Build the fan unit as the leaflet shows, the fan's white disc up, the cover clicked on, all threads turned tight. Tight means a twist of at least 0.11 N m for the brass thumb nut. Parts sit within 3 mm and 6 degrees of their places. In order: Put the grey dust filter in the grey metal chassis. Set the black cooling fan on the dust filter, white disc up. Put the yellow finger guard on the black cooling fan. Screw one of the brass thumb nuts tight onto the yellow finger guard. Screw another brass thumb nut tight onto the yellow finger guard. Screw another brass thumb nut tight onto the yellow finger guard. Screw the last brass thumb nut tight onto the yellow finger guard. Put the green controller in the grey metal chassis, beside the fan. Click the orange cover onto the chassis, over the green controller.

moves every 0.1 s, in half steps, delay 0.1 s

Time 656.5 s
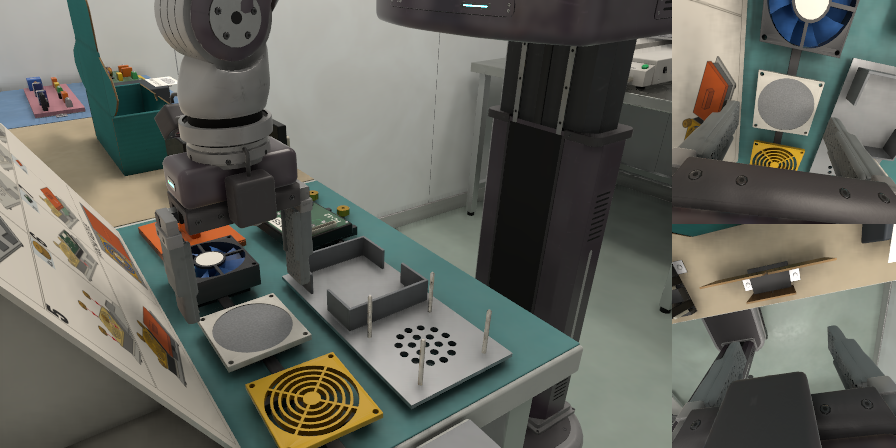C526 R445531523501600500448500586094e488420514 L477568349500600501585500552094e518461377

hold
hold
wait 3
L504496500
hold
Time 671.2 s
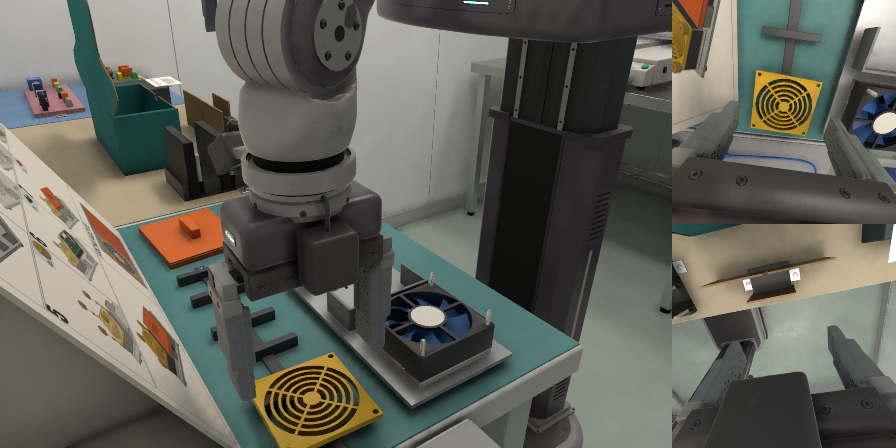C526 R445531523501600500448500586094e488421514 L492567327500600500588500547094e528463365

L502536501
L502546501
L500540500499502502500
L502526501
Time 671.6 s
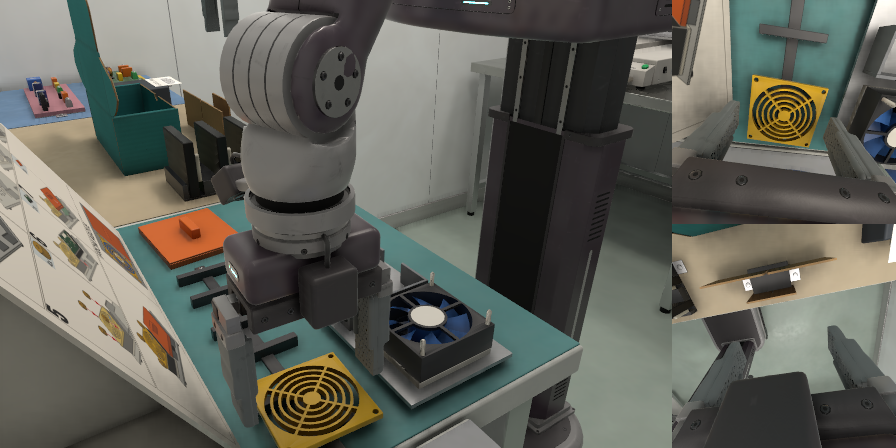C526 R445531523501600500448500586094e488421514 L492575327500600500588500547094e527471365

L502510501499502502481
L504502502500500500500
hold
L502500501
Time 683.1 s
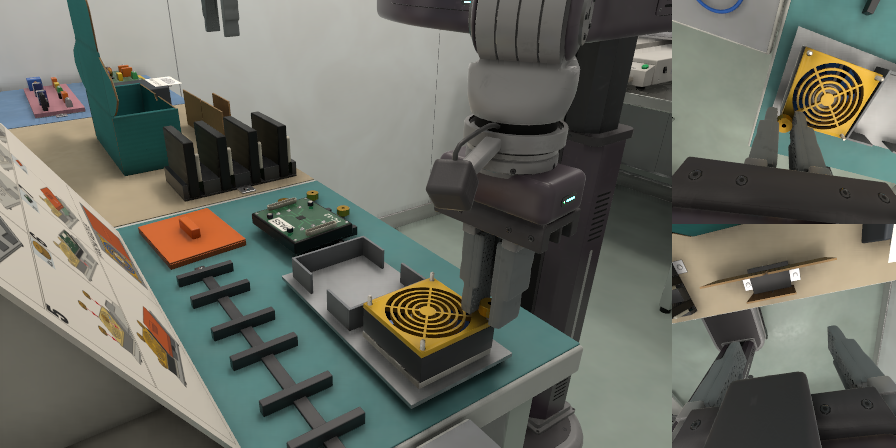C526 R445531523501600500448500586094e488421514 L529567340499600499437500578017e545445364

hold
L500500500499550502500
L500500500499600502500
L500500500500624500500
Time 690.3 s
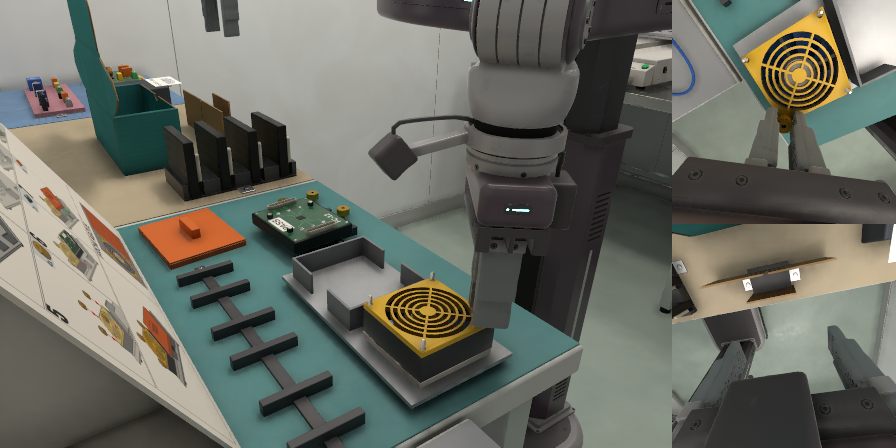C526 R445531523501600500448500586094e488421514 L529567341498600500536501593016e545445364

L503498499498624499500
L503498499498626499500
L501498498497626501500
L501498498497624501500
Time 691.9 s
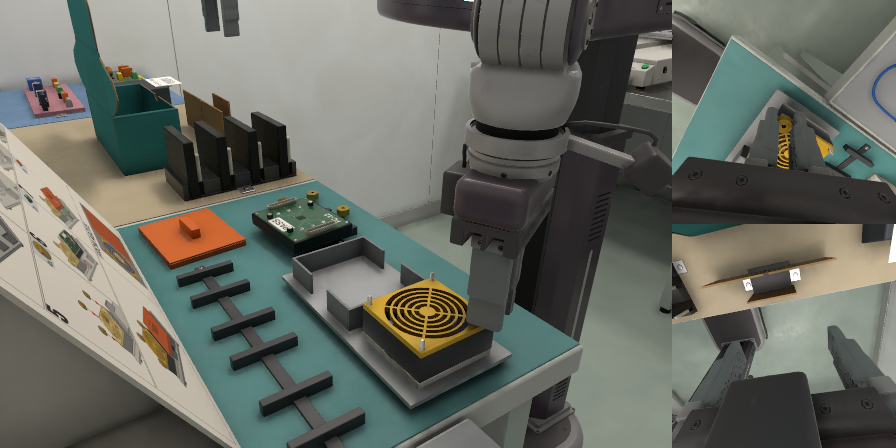C526 R445531522501600500448500586094e488421514 L529567340499600500428499431016e545446365

L499498502497626501500
L501498503497622501500
L501498503500606500500
L501498503500582500510
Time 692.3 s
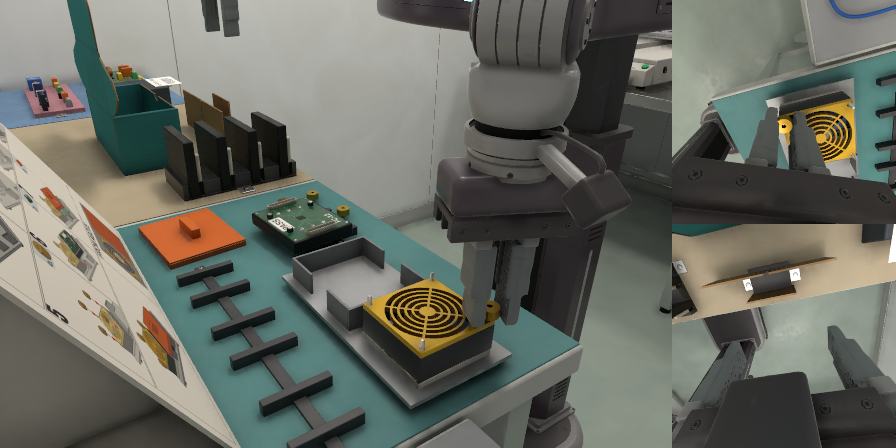C526 R445531522501600500448500586094e488421514 L529567340499600499400499509016e545446365

L501498503500548500500
hold
hold
hold
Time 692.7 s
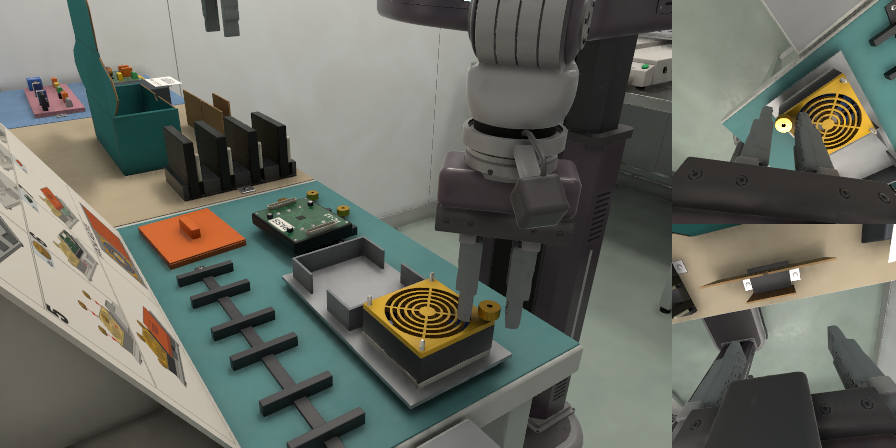C526 R445531523501600500448500586094e488421514 L529567340499600499404499529026e545446365

hold
L502498501500450500500
L502498501500400500500
L502498501502378501500
L502498501502376501500
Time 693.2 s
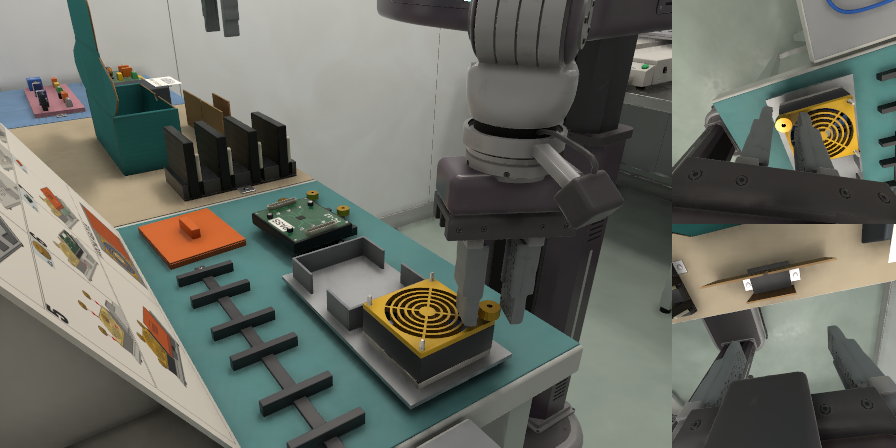C526 R445531523501600500448500586094e488421514 L529567340499600500403499474026e545446365

L502498501500376500500
L502498501500376500500
L502498501502374501500
L502500501502374501500
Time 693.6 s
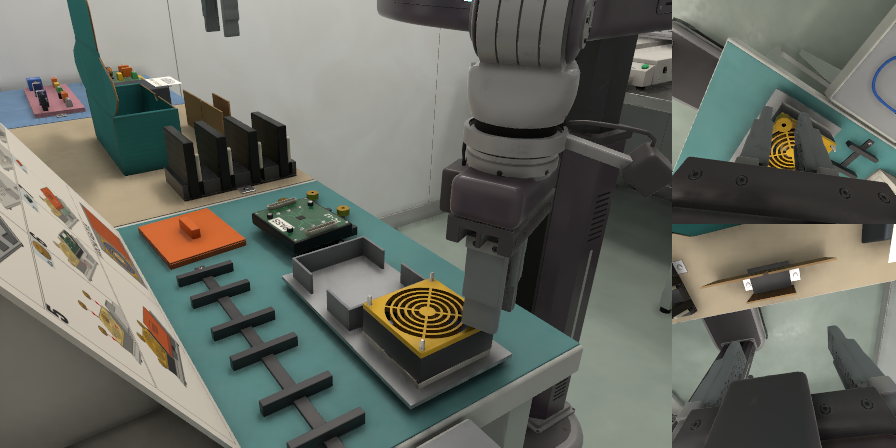C526 R445531523501600500448500586094e488421514 L529567340499600500460499408026e545446365

L502500501502374501500
L501498503502376501500
L502498501502376501500
L502498501503376499500
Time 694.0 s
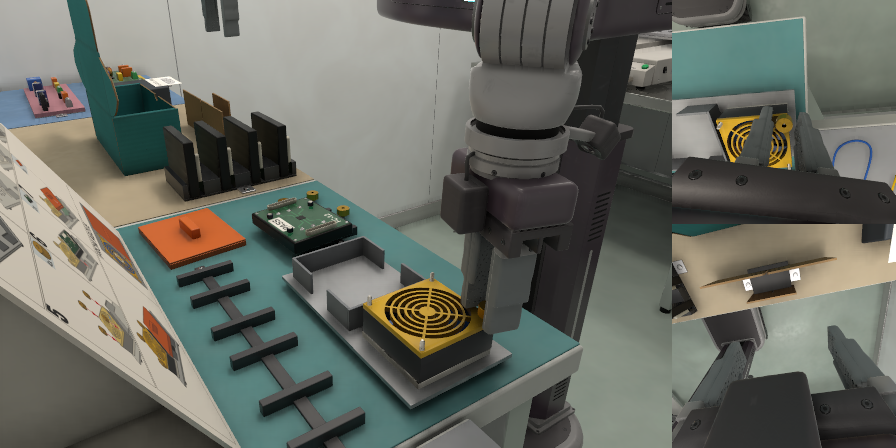C526 R445531523501600500448500586094e488421514 L529567340498600500546501411026e545446365

L502498501503374499500
L502498501500374500500
L501500503500376500500
L501500503502376501500
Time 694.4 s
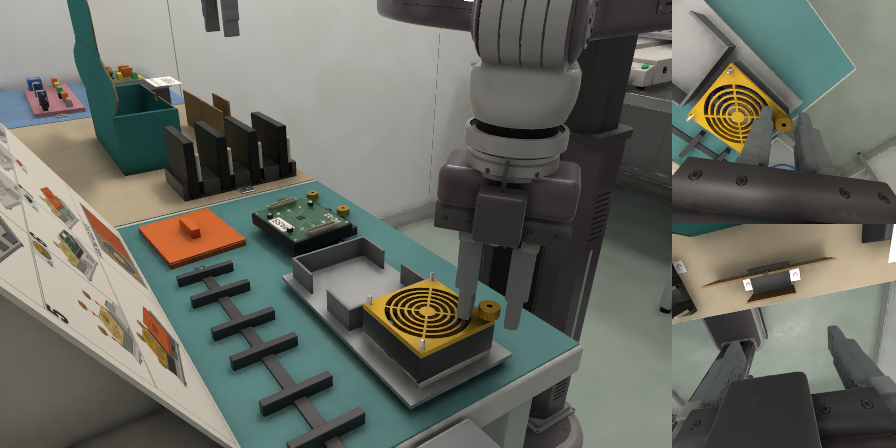C526 R445531523501600500448500586094e488421514 L529567340499600499598501481026e545446365

L502498501502376501500
L502498501502374501500
L502498501500374500500
L502498501500376500500
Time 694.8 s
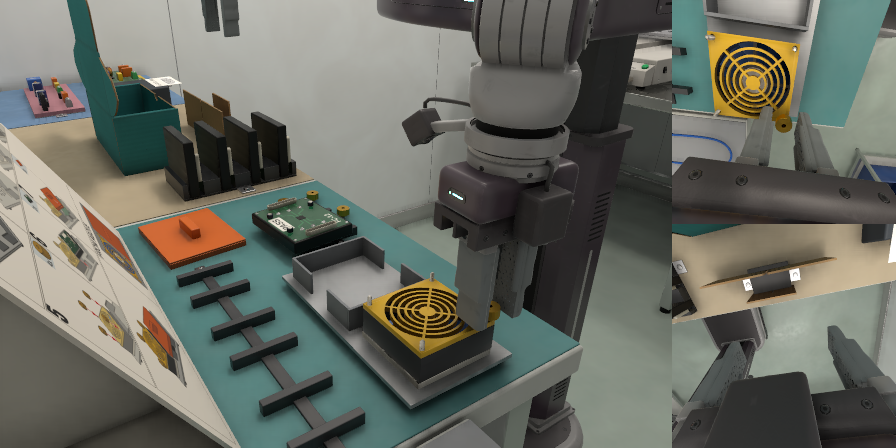C526 R445531523501600500448500586094e488421514 L529567340499600500576501565026e545446365

L500498500502376501500
L500498500502374501500
L502498501500374500500
L502498501500380500500
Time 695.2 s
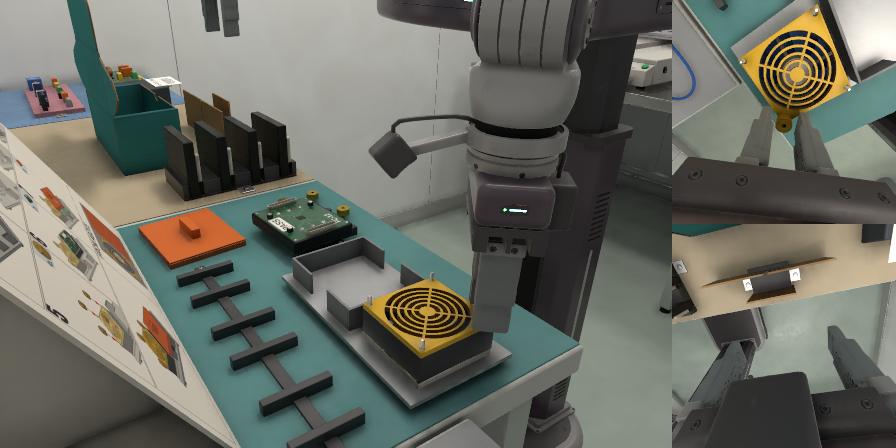C526 R445531523501600500448500586094e488421514 L529567340499600499496501600026e545446365

L502498501500396500500
L502500501502418501484
L502500501500454500500
L502498501500482500500
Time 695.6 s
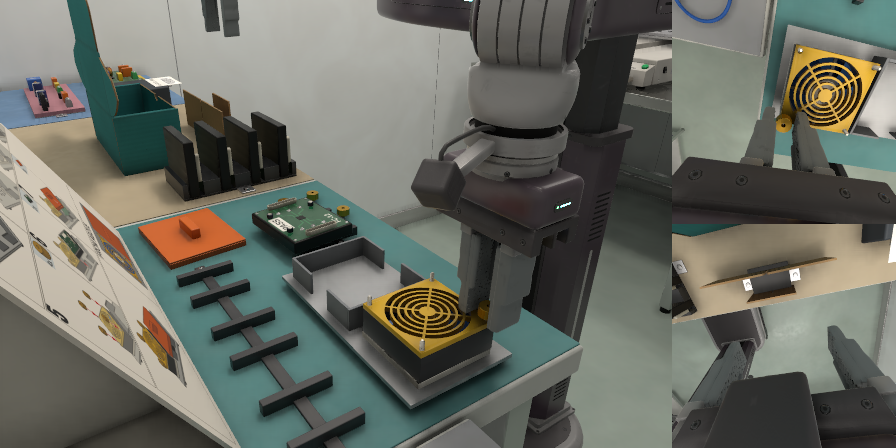C526 R445531523501600500448500586094e488421514 L529567340499600499441500581017e545446365

hold
hold
L502498501500500500492
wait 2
L502498501500550500500
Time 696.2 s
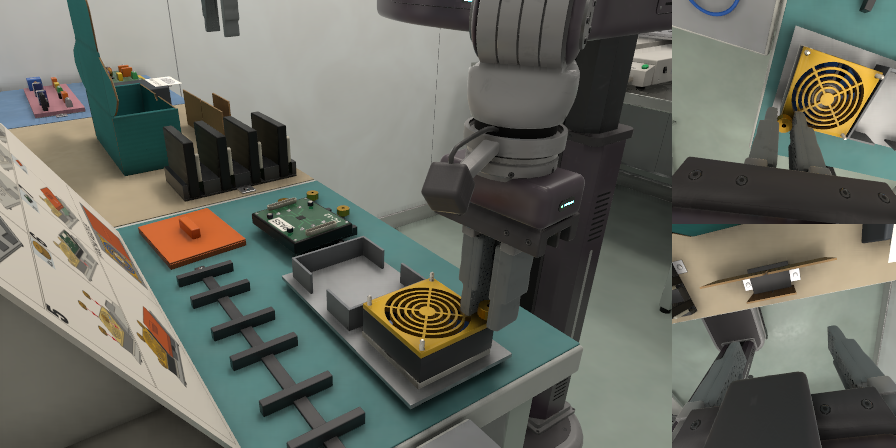C526 R445531523501600500448500586094e488421514 L529567340499600499440500580017e545446365

L502498501500600500500
L502498501497624501500
L502498501497624501500
L502498501498624499500
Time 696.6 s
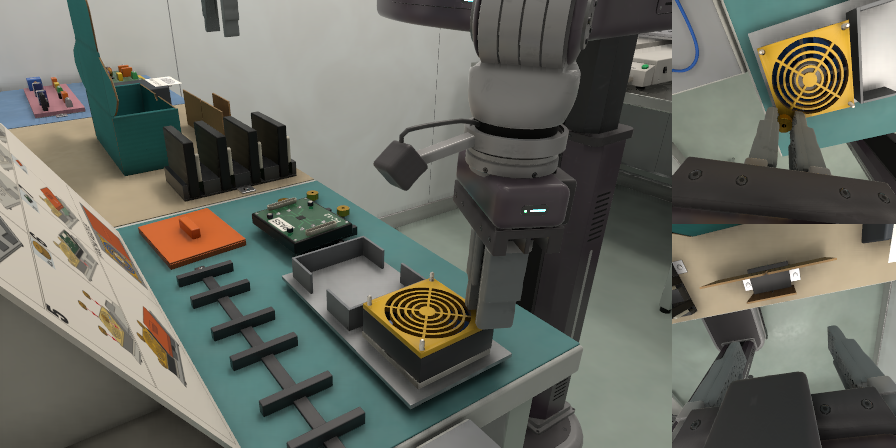C526 R445531523501600500448500586094e488421514 L529567340498600499514501599017e545446365

L502498501498626499500
L502498501498626499500
L502498501497626501500
L502498501497626501500
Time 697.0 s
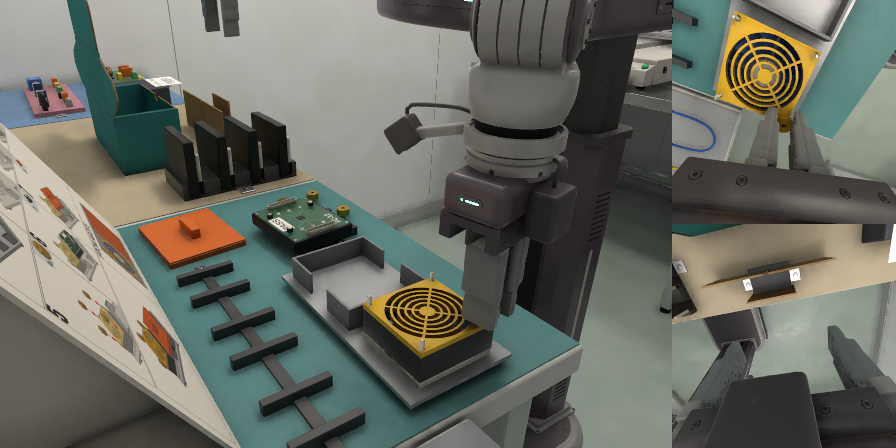C526 R445531523501600500448500586094e488421514 L529567341499600500586501551017e545446365

L502498501498624499500
L502498501498624499500
L502498501500624500500
L500498500500626500500
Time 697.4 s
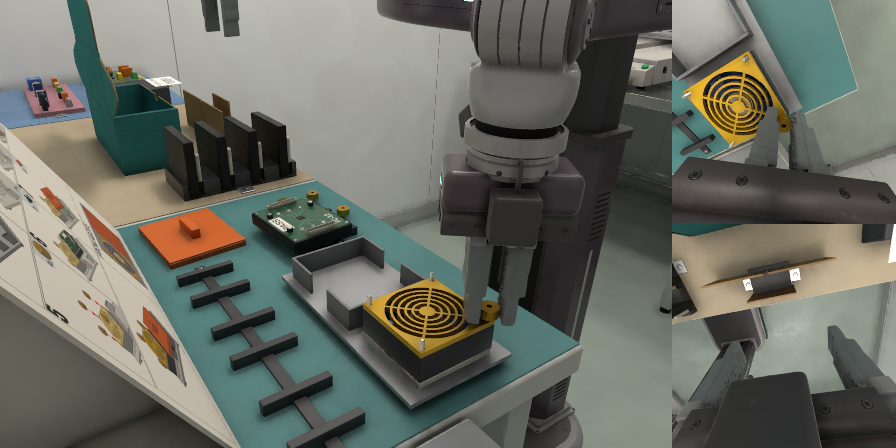C526 R445531523501600500448500586094e488421514 L529567341499600500594501465017e545446365

L500498500497626501500
L500498500497626501500
L500498500498624499500
L500498500498624499500
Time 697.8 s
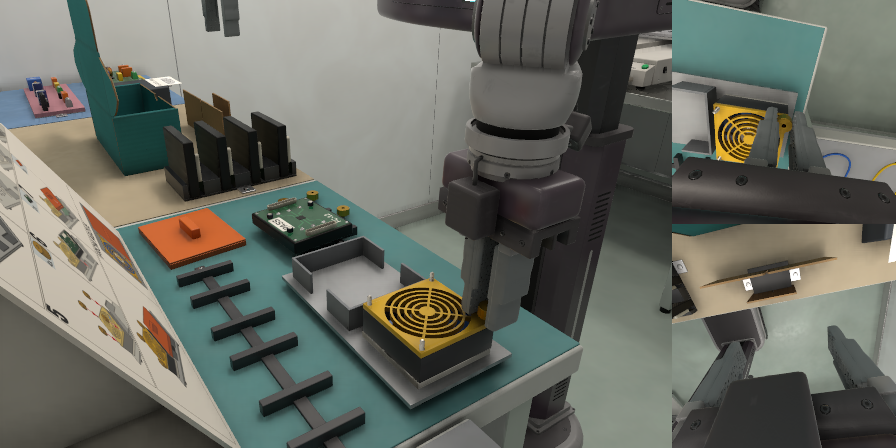C526 R445531522501600500448500586094e488421514 L529567340499600500530500405017e545446365

L500498500497626501500
L500498500497626501500
L500498500497624501500
L500498500497624501500
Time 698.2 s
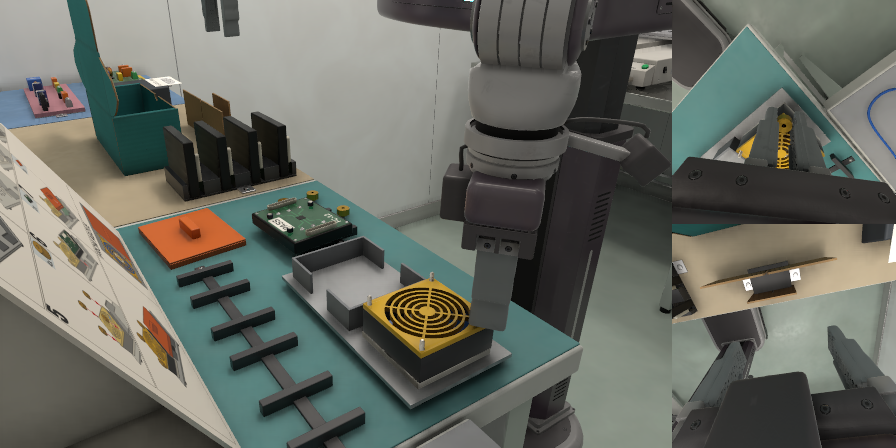C526 R445531522501600500448500586094e488421514 L529567340499600500445500417017e545446365

L502498501497626501500
L502498501497626501500
L502498501497622501500
L502498501497606501500
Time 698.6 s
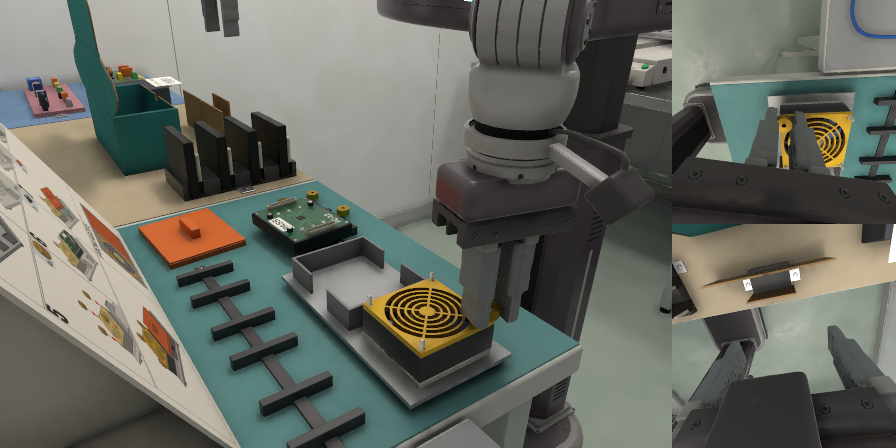C526 R445531523501600500448500586094e488421514 L529567340499600500400499491017e546446366

L502498501499582502510
L502498501500546500509
L502498501500518500500
L501498503
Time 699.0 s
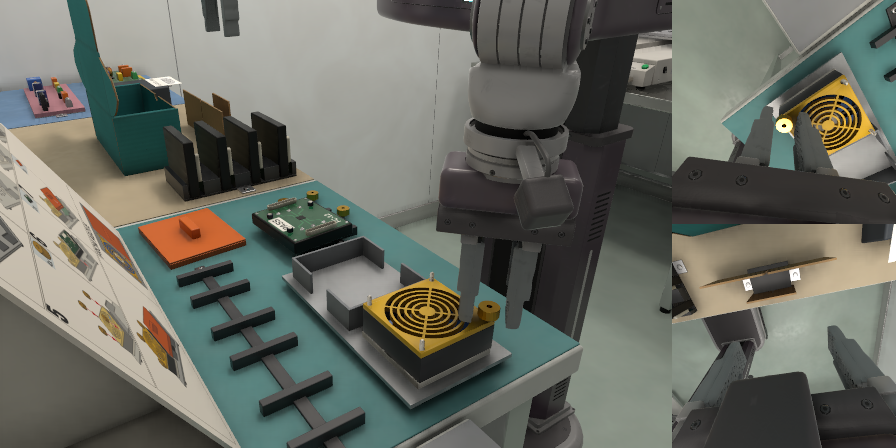C526 R445531523501600500448500586094e488421514 L529567340499600500405499530026e546446366

hold
hold
hold
L502498501500450500500
L502498501500400500500
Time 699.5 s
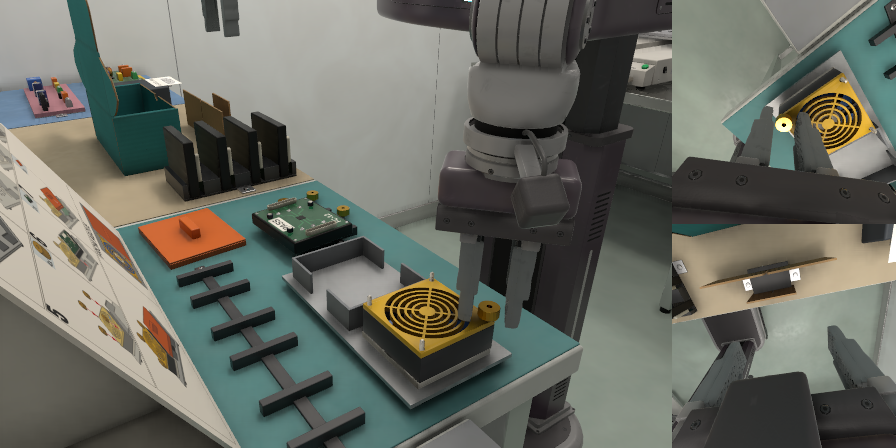C526 R445531523501600500448500586094e488421514 L529567340499600499402499518026e546446366

L502498501500376500500
L502498501502374501500
L502500501502376501500
L502500501502376501500
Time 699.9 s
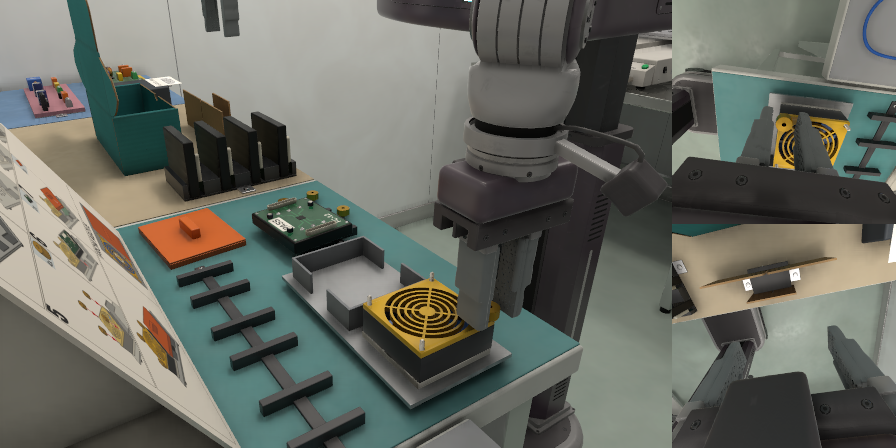C526 R445531523501600500448500586094e488421514 L529567340499600500424499435026e546446366

L502498501502374501500
L502498501502376501500
L502498501503376499500
L502498501503374499500
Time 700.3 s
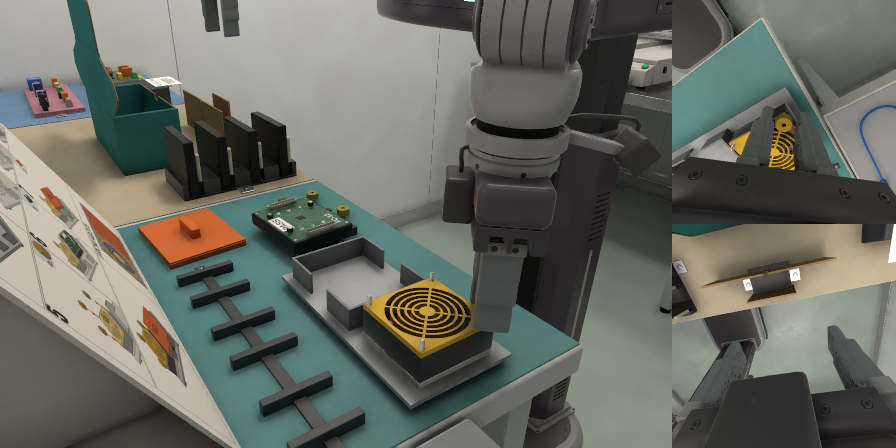C526 R445531523501600500448500586094e488421514 L529567340499600500504500400026e546446365

L500498500500376500500
L502500501500376500500
L502498501502374501500
L502498501502374501500
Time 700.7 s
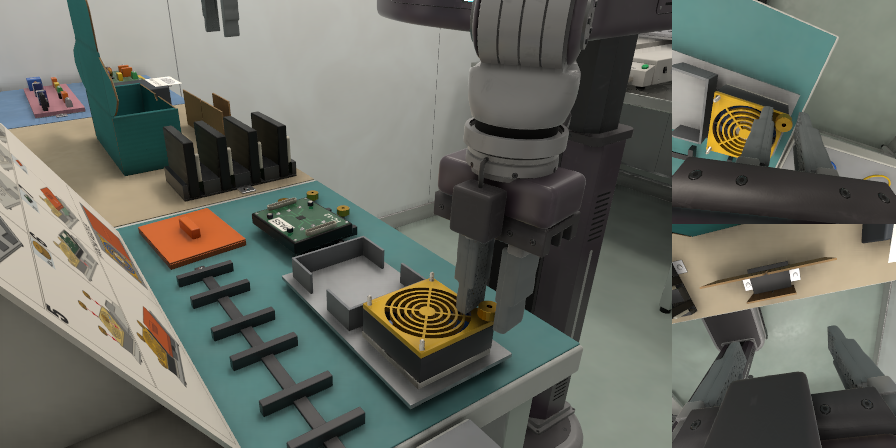C526 R445531523501600500448500586094e488421514 L529567340499600500580501441026e546446365

L502498501502376501500
L502500501502376501500
L500498500502376501500
L500498500500376500500
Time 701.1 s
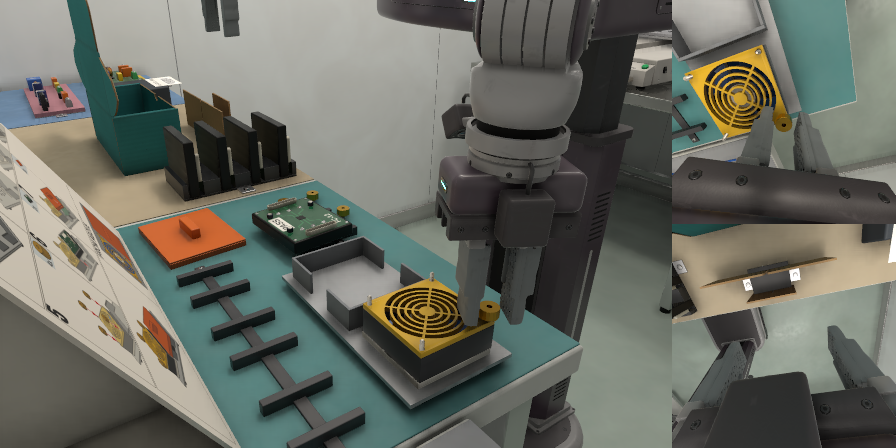C526 R445531523501600500448500586094e488421514 L529567340498600500597502526026e546446365

L502498501500376500500
L502498501502374501500
L502498501502374501500
L502498501502374501500
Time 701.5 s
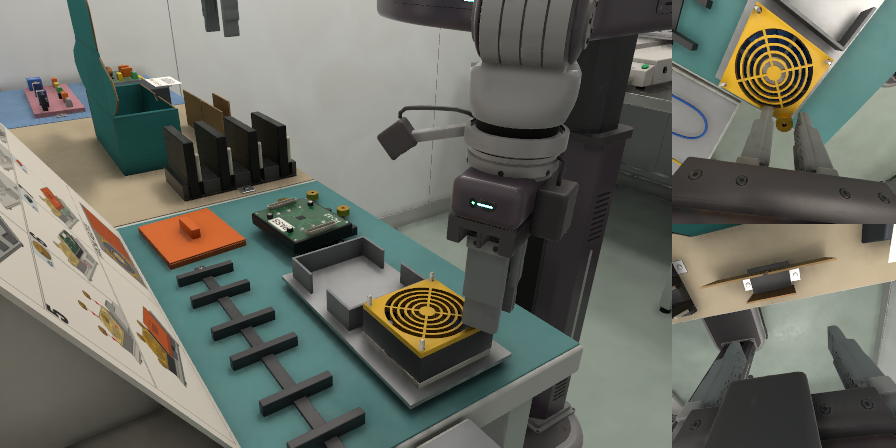C526 R445531523501600500448500586094e488421514 L529567340498600500540501592026e545446365

L502498501500376500500
L502498501500378500500
L501500503500396500500
L502500501502420501485
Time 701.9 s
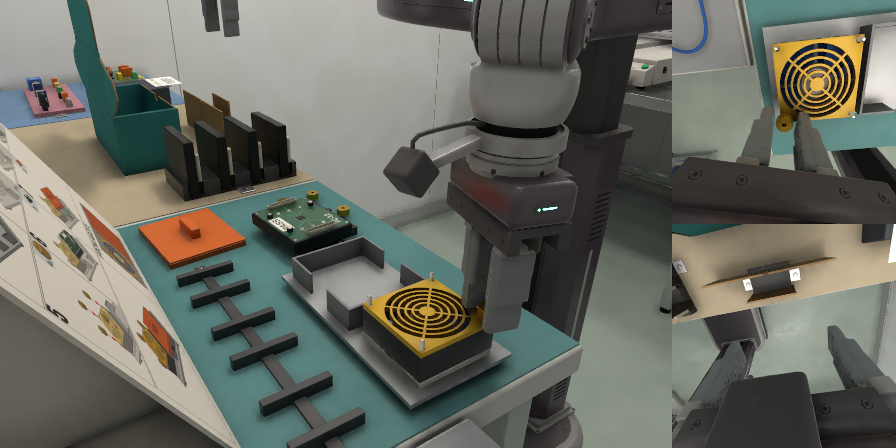C526 R445531523501600500448500586094e488421514 L529567340499600499458500591026e545446365

L502498501502452501500
hold
hold
L502498501500500500493
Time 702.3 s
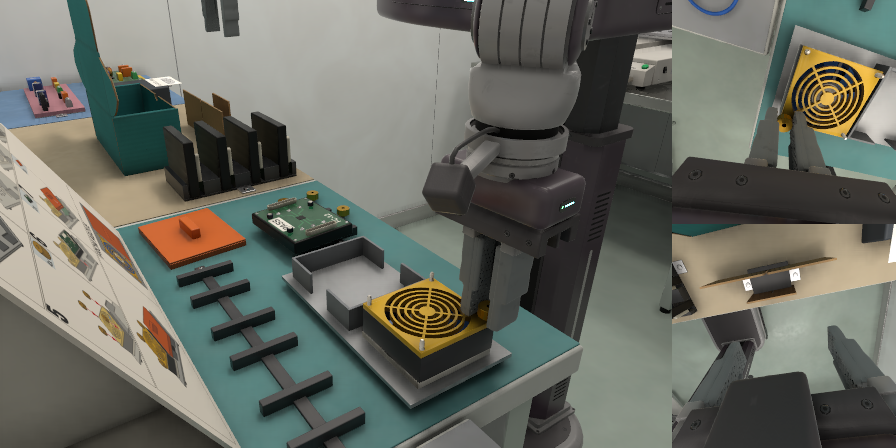C526 R445531523501600500448500586094e488421514 L529567340499600500440499580016e545446365

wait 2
L502498501498550499500
L502498501498600499500
L502498501498624499500
L502498501499624502500
